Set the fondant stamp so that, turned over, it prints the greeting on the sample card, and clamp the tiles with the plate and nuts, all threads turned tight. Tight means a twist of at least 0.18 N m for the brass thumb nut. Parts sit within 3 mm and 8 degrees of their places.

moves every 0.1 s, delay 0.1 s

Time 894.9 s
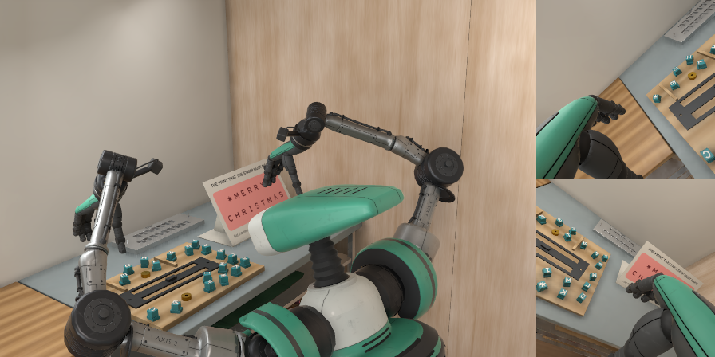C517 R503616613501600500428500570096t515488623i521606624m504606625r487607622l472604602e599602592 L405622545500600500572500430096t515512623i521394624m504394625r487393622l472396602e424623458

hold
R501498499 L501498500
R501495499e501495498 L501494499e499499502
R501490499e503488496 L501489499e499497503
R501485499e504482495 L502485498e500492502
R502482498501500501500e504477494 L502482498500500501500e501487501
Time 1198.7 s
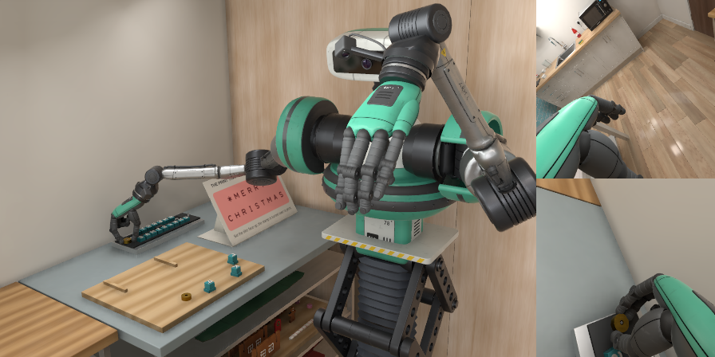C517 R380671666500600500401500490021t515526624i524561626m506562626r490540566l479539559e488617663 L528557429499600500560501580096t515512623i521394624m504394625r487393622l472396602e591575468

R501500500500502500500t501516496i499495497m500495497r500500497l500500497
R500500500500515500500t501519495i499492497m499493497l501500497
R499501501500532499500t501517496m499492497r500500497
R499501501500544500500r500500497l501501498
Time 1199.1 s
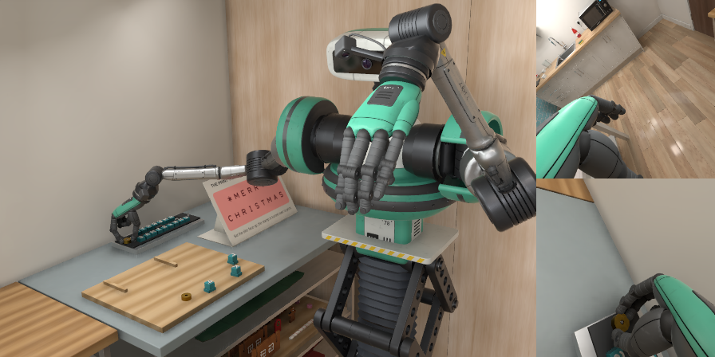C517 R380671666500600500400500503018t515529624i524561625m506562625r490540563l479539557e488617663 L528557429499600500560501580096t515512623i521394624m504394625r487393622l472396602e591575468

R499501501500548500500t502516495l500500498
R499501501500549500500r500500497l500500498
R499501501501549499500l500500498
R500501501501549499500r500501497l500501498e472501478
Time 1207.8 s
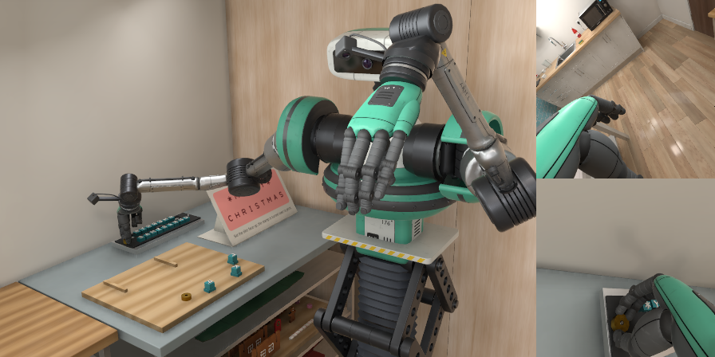C517 R381671666499600499475500597017t513529624i524561625m507561625r490541557l478541552e473620650 L528557429499600500560501580096t515512623i521394624m504394625r487393622l472396602e591575468

R500502500500538499500e463477468
R500501500500531499500t504511497i499496499m500495498e468474471
R501500501500519499500t501502500i499499500m500499500l500499500
R500501501500503499500t500499500i500501500m500501500r500499501l500499501
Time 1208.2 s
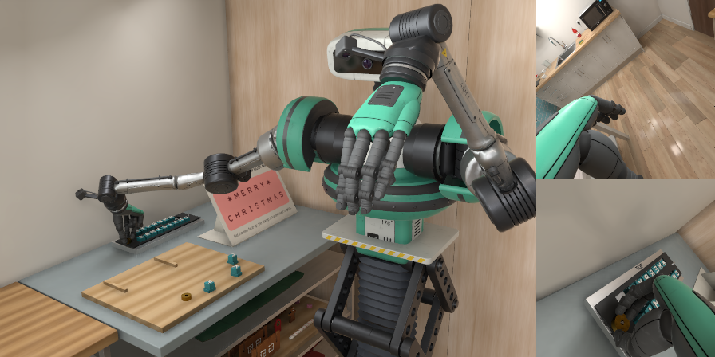C517 R381671666500600500529500596017t512529624i524561625m507562625r490542556l478542551e458612637 L528557429499600500560501580096t515512623i521394624m504394625r487393622l472396602e591575468

R500501500500485500500t500498500i500501500e515513516
R500501500499472500500t501498500i500502500m500502500
R500501501499463500500t501498500i500503500m500502500e534523531
R500501501499457500500t500496500i500505500m500504500
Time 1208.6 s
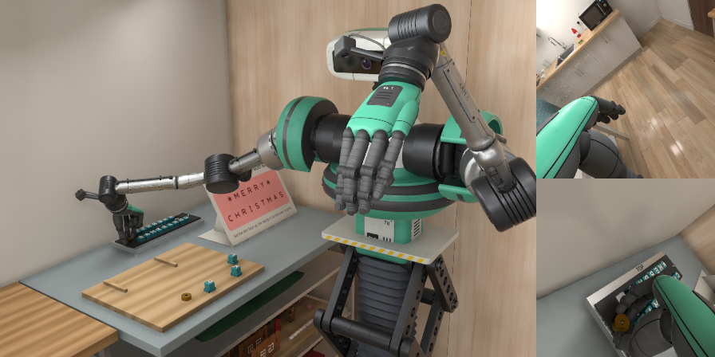C517 R381671666500600500516500599022t512526624i524562625m506564625r490541557l478541552e462615641 L528557429499600500561500580096t515512623i521394624m504394625r487393622l472396602e591575468

R500500501500453500500
R500500500500451500500t500499500i500504500m500503500
R500500500500451500500t500501500
R501500500499451501500t501501500i500502500m500501500r500500502l501500502
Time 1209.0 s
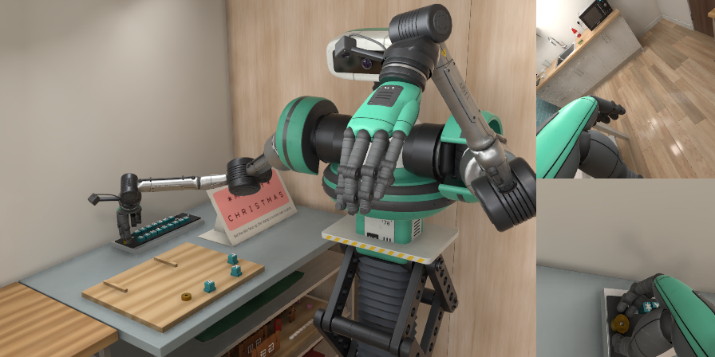C517 R380671666501600500455500590029t513523624i524567625m506568625r490541557l478541552e477620653 L528557429499600500560500580096t515512623i521394624m504394625r487393622l472396602e591575468

R500500500499451501500i500501500
R500500500499451501500
R500500500499451501500t502505500i500497500m500496500r500499507l501498506
R501500500499452501500r500499507
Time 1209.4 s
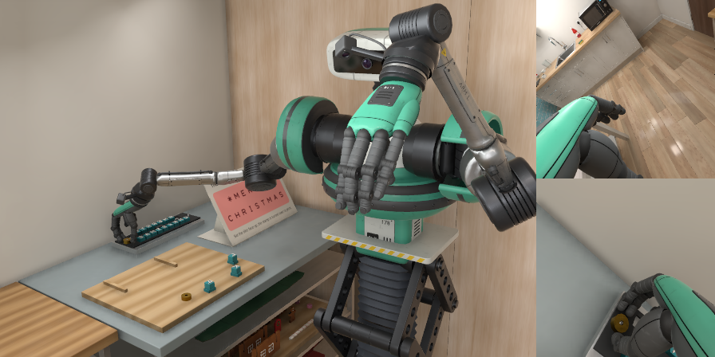C517 R380671666501600500409501542029t514524624i524569625m506568625r490541559l478541554e488620661 L528557429499600500560501580096t515512623i521394624m504394625r487393622l472396602e591575468

R500500501499460501500m500496500
R499500501499477501500t500499500i500497500m500496500e496493503
R499500500m500496500
R500500500i500497500m500496500
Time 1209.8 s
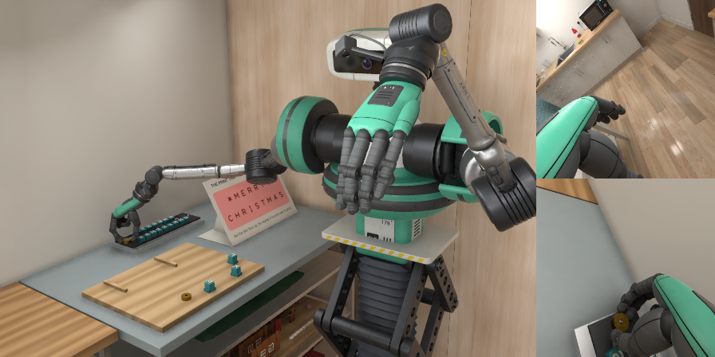C517 R381671666500600500400500491022t516527624i524565625m506563625r490540566l479539559e488616664 L528557429499600500560501580096t515512623i521394624m504394625r487393622l472396602e591575468

Ri500497501m500501500
R500500500500501500500i500497501m500501500
R500500500500508500500i500495500
R500501500500523500500t500505499i499498499m500497499
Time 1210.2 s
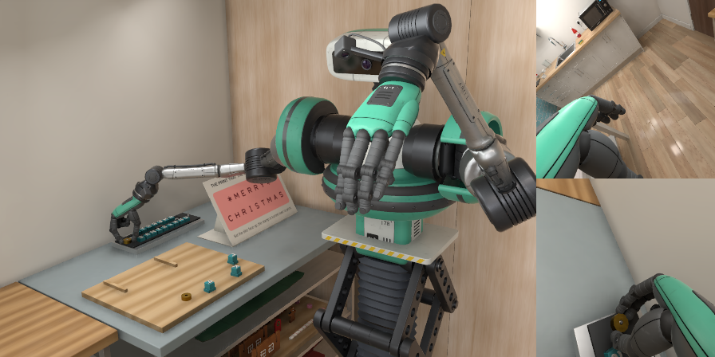C517 R380671666500600500400500490022t516526624i524562626m506563625r490540566l479539559e488616664 L528557429500600500560501580096t515512623i521394624m504394625r487393622l472396602e591575468

R501501500500538500500t500511498i499496498m500495498r500500497l500501498
R501501501501546499500t501509498i499497498l501500497
R500501502501549499500t502509498i499495498m499494498r500500497l501500497
R500501502501549499500t502510498i499495499m499493498r500500497l501500497
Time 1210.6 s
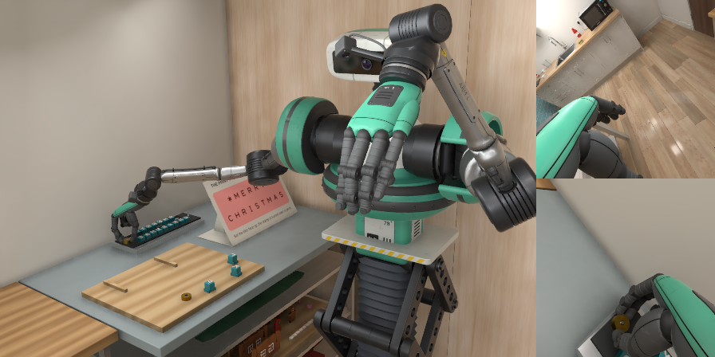C517 R380671666500600499406500534018t515528624i524561625m507563625r490540564l479539558e489618663 L528557429499600500560501580096t515512623i521394624m504394625r487393622l472396602e591575468

R500501501500549500500t501512497m499492497r500500497
R500501501500549500500t501514496i499494498r500500497l500500498
R500501501501549499500t501516496i498493498m500492497r500500497l500500498e465495472
R500501501501549499500t502516495l500500498
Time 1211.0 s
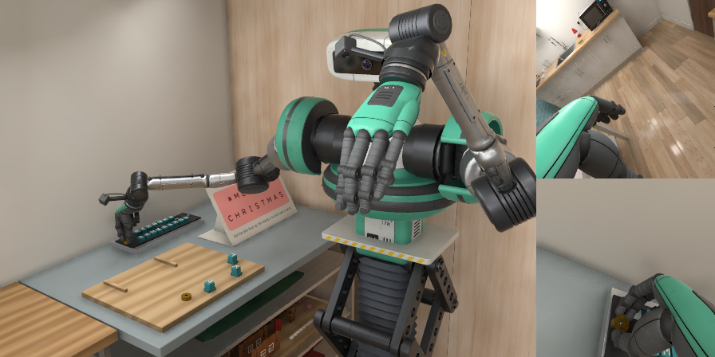C517 R380671666499600499448500585017t515528624i524560625m506561625r490540560l479539555e480621655 L528557429499600500560501580096t515512623i521394624m504394625r487393622l472396602e591575468

R501501501500547499500r500501498l500501498
R501501500500542499500i499494498
R501502499500538499500e464477466
R501501500500529499500t502509498i499497499m500496498
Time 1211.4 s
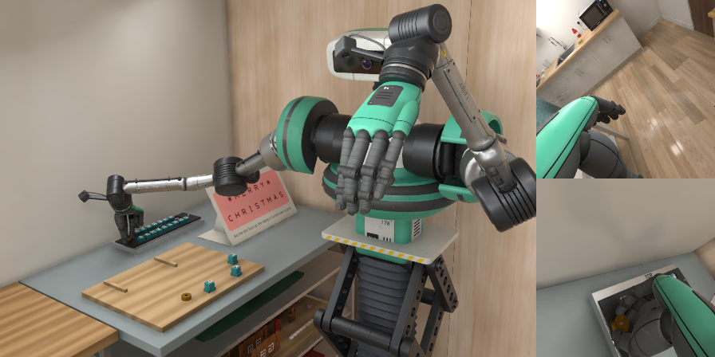C517 R381671667500600500509500600017t515528624i523560625m506561625r490541558l479540552e464617643 L528557429499600500560501580096t515512623i521394624m504394625r487393622l472396602e591575468

R501500501500516500500t501500500i499500500m500499500
Rt501499500i500501500m500501500r500499500
Rt501499500i500502500m500501500
Rt501499500i500502500m500502500
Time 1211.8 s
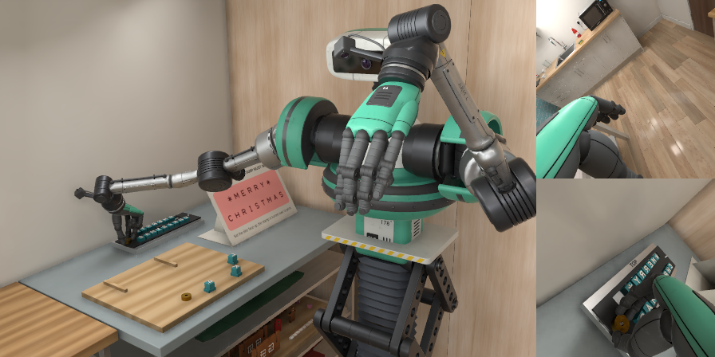C517 R381671667500600500535500594020t514527624i524561625m506562625r490541557l479540552e457611635 L528557429500600500560500580096t515512623i521394624m504394625r487393622l472396602e591575468

Rt500498500i500503500m500503500
Rt500496500i500504500m500504500
Ri500504500
Rt500499500i499504500
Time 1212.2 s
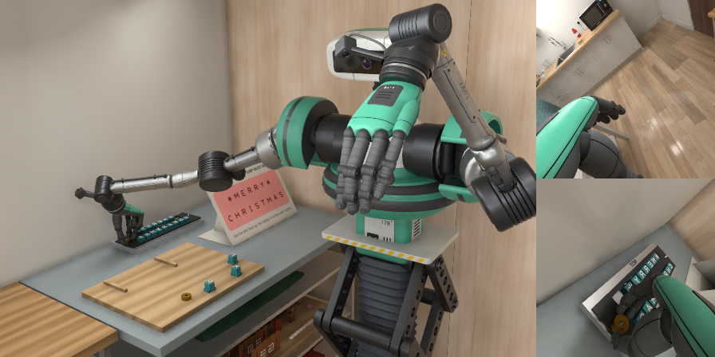C517 R381671667500600500535500594025t514524624i524564625m506565625r491540558l479540552e457611635 L528557429499600500560501580096t515512623i521394624m504394625r487393622l472396602e591575468

Rt500502500m500502500
Rt500502500
Rm500501500
hold
Ri501500501m500499500
hold
R500501500500499500500
R499501500499489500500i500499500
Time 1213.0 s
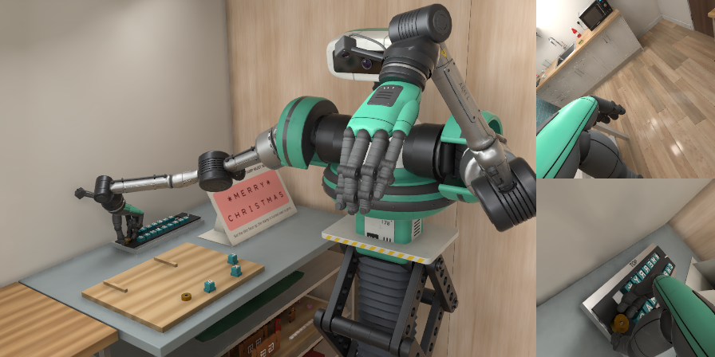C517 R381671667500600500535500594027t515524624i523567625m506567625r491540558l479540552e457611635 L528557429499600500560501580096t515512623i521394624m504394625r487393622l472396602e591575468

R499501499499476500500e523520523
R500501501500467500500
R500501502500461500500
R500500501499455500500
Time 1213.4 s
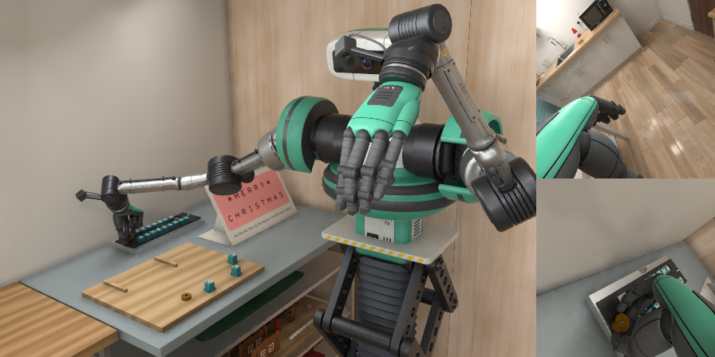C517 R380671666500600500509500600027t515524624i523566625m506567625r491540558l479540552e464616642 L528557429499600500560500580096t515512623i521394624m504394625r487393622l472396602e591575468

R500500500499451500500
R500500500499450500500t500502500i501500500m500499500r499500509l500499508
R500500500500450501500t500505500m500496500
R500500500500452501500
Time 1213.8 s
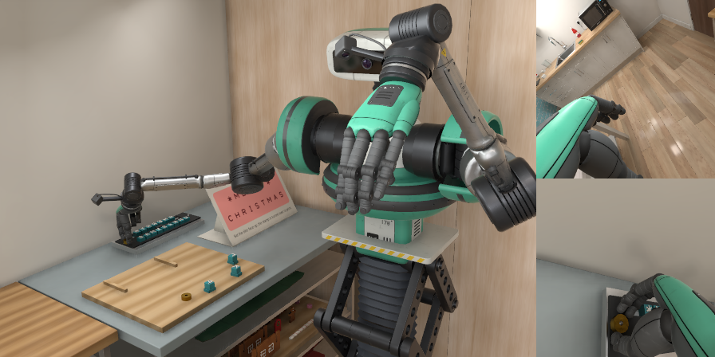C517 R380671666501600500448501585026t515525624i523565625m506567625r490539560l479539554e479620655 L528557429499600500560500580096t515512623i521394624m504394625r487393622l472396602e591575468

R500500500500467501500t500499500m500496500
Rm500496500
Rm500496500
Rm500496500
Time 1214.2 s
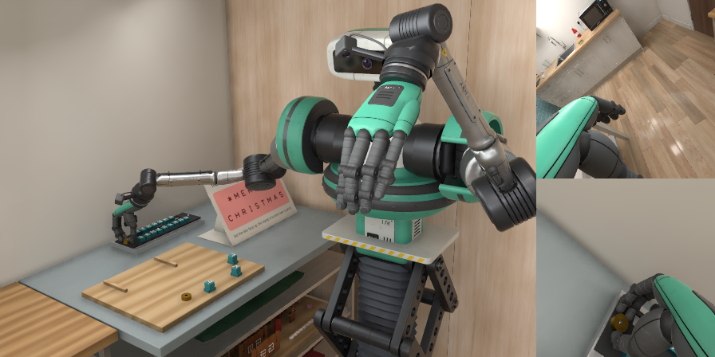C517 R380671666500600500415500553023t515526624i524565625m506562625r490540566l479539560e487620660 L528557429499600500560501580096t515512623i521394624m504394625r487393622l472396602e591575468

R500500500500501500500t501505499i499498499m500499499r500500499l500500499
R500500500500503500500t501509498i499496499m500498498r500500497l501500497
R500500500500518500500
R500501500500535500500r500500497l501501497e482502486
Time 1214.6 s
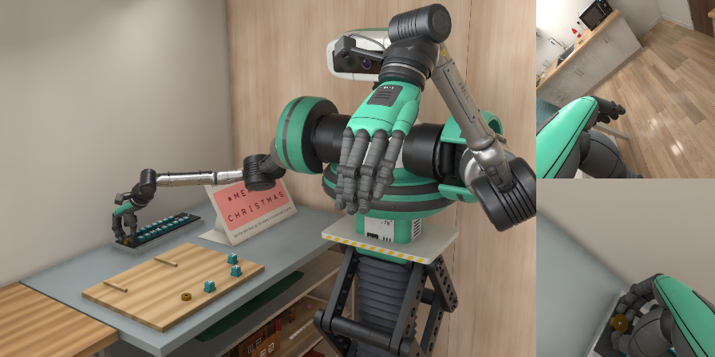C517 R380671666500600500416500554020t515527624i523563624m506560625r490540565l479539559e486620660 L528557429499600500560501580096t515512623i521394624m504394625r487393622l472396602e591575468

R499501500500546500500t501507499m500497499r500500497l501500497
R499501500500549500500t503508499i500498500m500495499r500500497l500500498
R499501499500550499500t505510498i500497499m500494498r500500497l500500498
R499501499501550499500t507513497i499496499r500501497l500500498
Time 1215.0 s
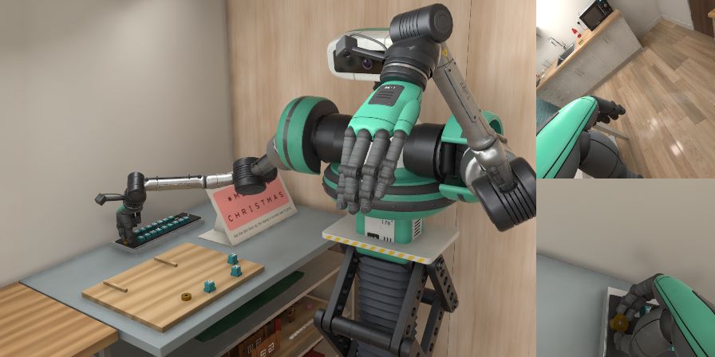C517 R381671666500600499457501590019t511527624i523562625m506561625r490540561l479539555e477621653 L528557429499600500560501580096t515512623i521394624m504394625r487393622l472396602e591575468

R500501500501545499500t506514496m499493497l500501498
R500501499501539499500t506515496i499495499m499492497r500501498l500501498e464478467
R500500499500533499500t505511498i499497499m499494498e467472471
R500500501500522500500t502503499i500499499m500498499r500499500l500499500
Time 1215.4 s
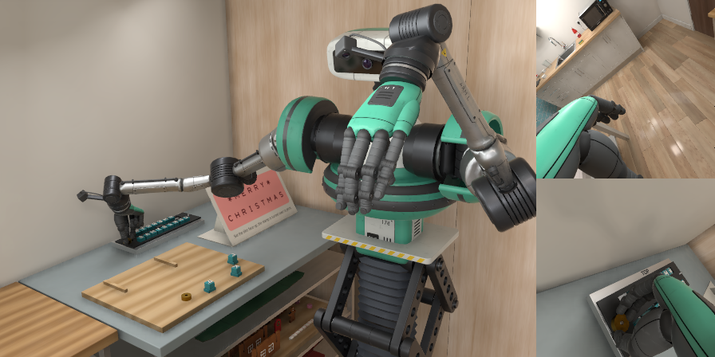C517 R381671666500600500517500599017t512529623i523561624m506561625r490541558l478540553e462616640 L528557429499600500560501580096t515512623i521394624m504394625r487393622l472396602e591575468

Rt501498500i500501500m501500500r500499501l500499501
Rt501498500m501501500r500500501
Rt502498500i500502500m501502500
Rt501498500i500503500m500503500
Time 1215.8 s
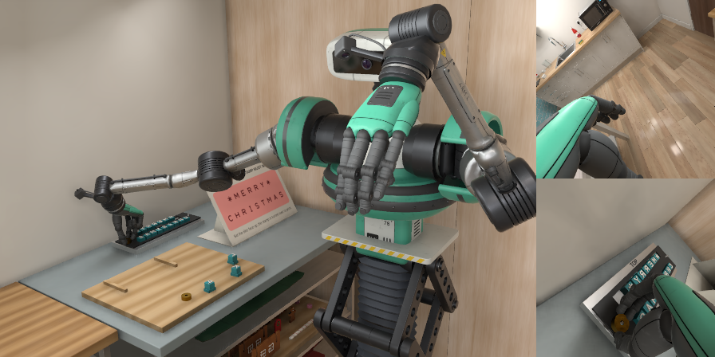C517 R381671667500600500535500594020t511527623i524562624m507562625r490540559l478540553e456611635 L528557429499600500560501580096t515512623i521394624m504394625r487393622l472396602e591575468

Rt501497500m500503500
Rm500503500
Rt501500500i500501500
Rt500501500i500501500
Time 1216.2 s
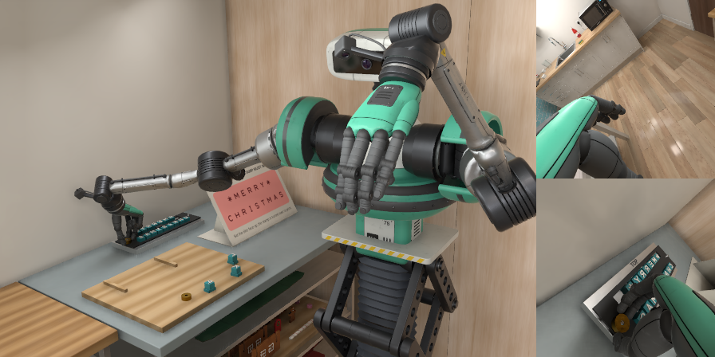C517 R381671666500600500535500594026t512524623i523565624m507565624r490540559l478540553e456611635 L528557429499600500560501580096t515512623i521394624m504394625r487393622l472396602e591575468

hold
Rm500499500
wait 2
R500500499500487500500e513512513
R500500500500474500500e526523524
R500500502500465500500m500502500r500500501l501500501
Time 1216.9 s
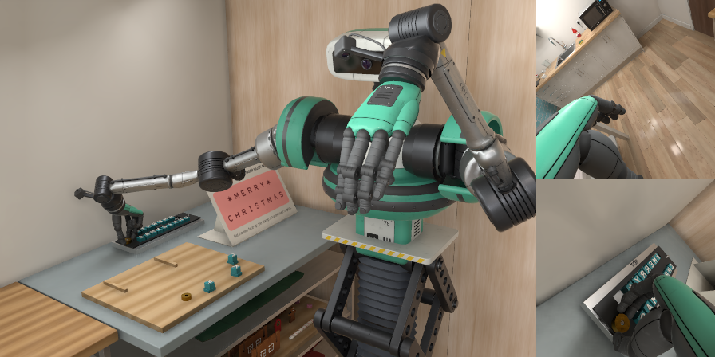C517 R380671666500600500530500595025t512525623i523566624m507565624r490540559l478540553e458612637 L528557429500600500560500580096t515512623i521394624m504394625r487393622l472396602e591575468

R500500502499460500500
R500500501499454500500t501500501i500501501m500504501r500500502l500500502
R501500501500451501500i500502501r500500502l500500502
R502500502500453501500t503502501i500501501m499498501r500500506l500500505
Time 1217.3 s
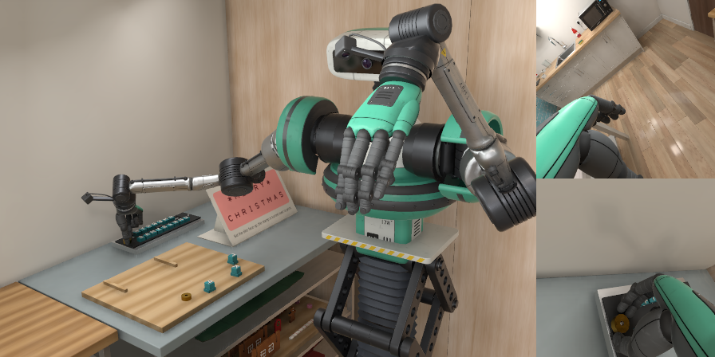C517 R380671666501600499476501597026t512525624i523566624m507567625r490540560l479540554e472619649 L528557429499600500560500580096t515512623i521394624m504394625r487393622l472396602e591575468

R502500502500470501500t502506500i500497500m499495500
Rt501506500i500496500m500495500
Rt500501500i500496500m500495500
Ri500496500m500495500
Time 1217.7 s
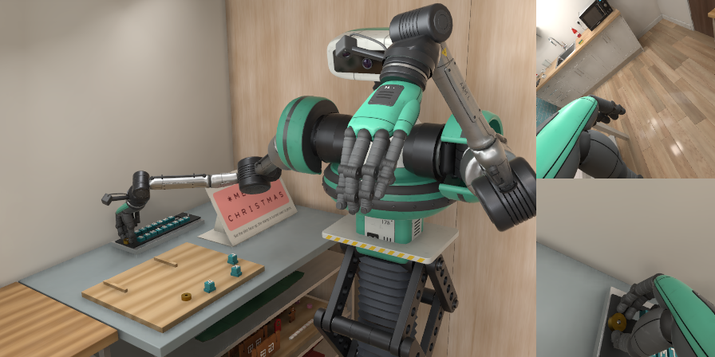C517 R381671667500600500437500578022t515527625i523564625m506564625r490540566l478539559e482621657 L528557429499600500560501580096t515512623i521394624m504394625r487393622l472396602e591575468

Ri500496500m500495500
R500501500500501500500i501500500m500495500
Ri500501500m500495500
R500501500500501500500t501508499i499496499m500498499
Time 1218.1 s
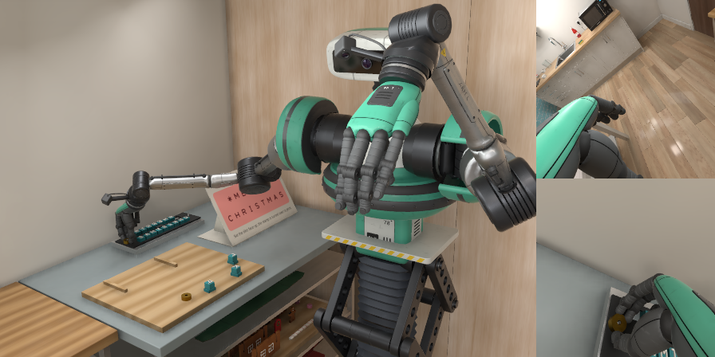C517 R381671667500600500437500578019t514526625i524562626m506558626r490540566l478539559e482621657 L528557429499600500560501580096t515512623i521394624m504394625r487393622l472396602e591575468

Rt502520494i498490497m500493496r500500498l501500498
R500501499500504499500t503530489i498486495m499488493r500500497
R499502499500515499500t504533487i498485494m499486492r500500497l501500497
R498503499500527500500i498484494m499485492r500500497
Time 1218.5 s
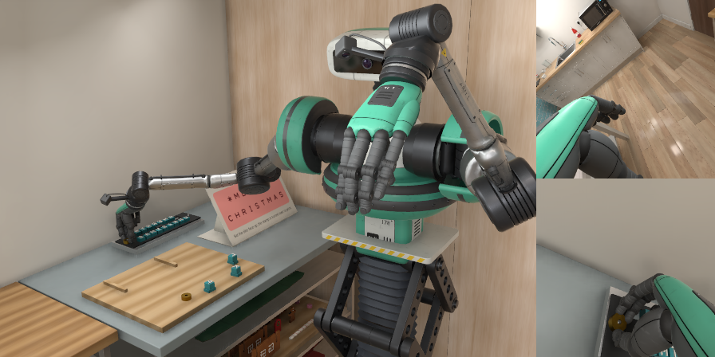C517 R381671667500600500441500581015t514529624i524561625m506557625r490540564l479540557e482621656 L528557429499600500560501580096t515512623i521394624m504394625r487393622l472396602e591575468

R498503498500534500500r500500497l500500498
R497503498500537500500t509531487i497486495r500500497l500500498
R497503498500538500500r500500497l500501498
R498503498500538500500t515531488i497489496r500501497l500501498
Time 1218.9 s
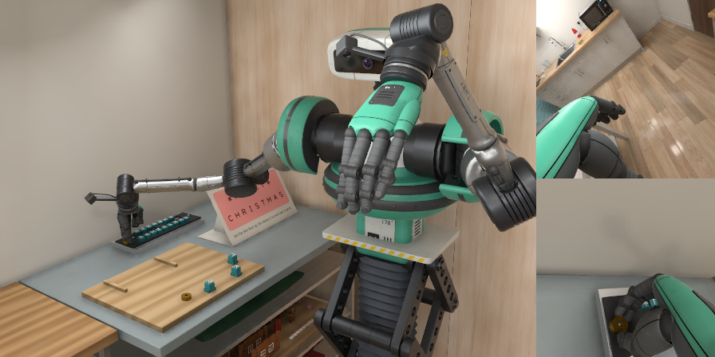C517 R381671667500600500483500599013t506530623i525557624m509559625r490540560l479540555e472620649 L528557429499600500560501580096t515512623i521394624m504394625r487393622l472396602e591575468

R498503498500537500500
R498503498499534500500t519531488r500501498l500501498
R498502499499524500500t520531488e475478475
Rt522531488i497489496m496482492r500501499l500501498
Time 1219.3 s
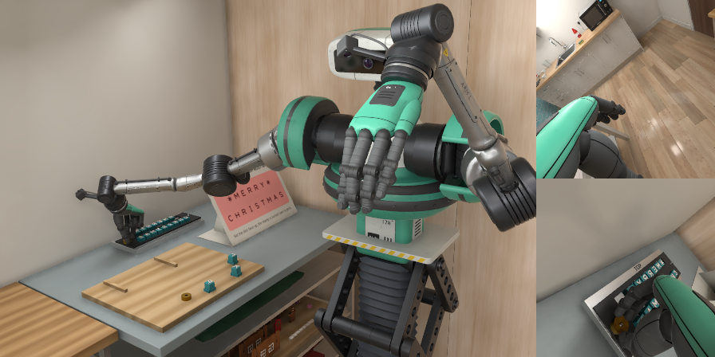C517 R381671667500600500530500595012t504531623i525557624m509560625r490541557l478541552e459614636 L529557429499600500560501580096t515512623i521394624m504394625r487393622l472396602e591575468

hold
Rt524531487i496488495m496481491r499501499
Rt524531487m498480490r499501499
Rt513518495i498492497m502490495r500501500
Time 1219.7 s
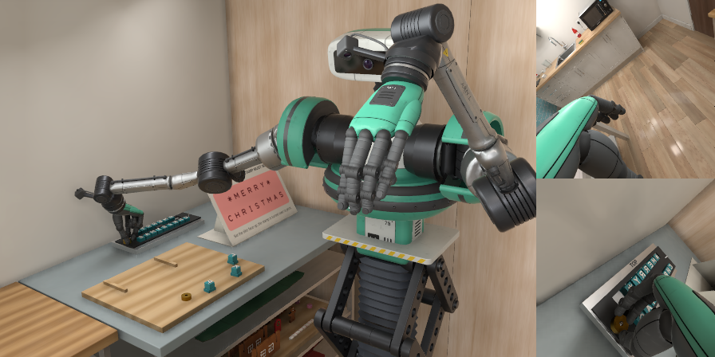C517 R381671667500600500535500594010t505532623i524559625m501555624r490542556l478542551e456611634 L529557429499600500560501580096t515512623i521394624m504394625r487393622l472396602e591575468

Rt501501500i500498500m506504501r501500501
Rt498499500i500499500m504505501
Rt498498500i499500500m501505501r500499500
Rt500498499i500501499m501503500
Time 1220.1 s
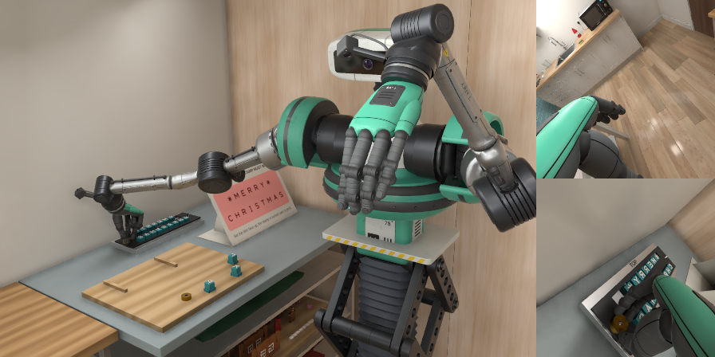C517 R381671667500600500535500594015t504530623i525559625m507560625r491542557l478542551e456611634 L529557429499600500560501580096t515512623i521394624m504394625r487393622l472396602e591575468

R499503499t501498500i500502500m501503500
Rt505493501i500509500m501509500r500499502l500500502
Rt508494501i500511500m500510500r500499506l500499503
Rt508497501i500511500m499509500l501498506
